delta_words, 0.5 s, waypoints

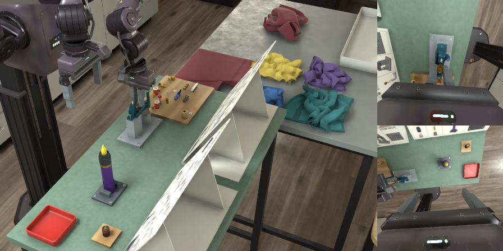R -269 720 1018, 0 100 0, -44 0 -90, 110. L -160 920 1245, 0 100 0, -90 0 43, 14. Base. Camera 1047, 0 63 77, 100 0 0

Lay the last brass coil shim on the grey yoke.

R right 0 tipaway 0 L down 6 tipaway 0 close 4 B500500500
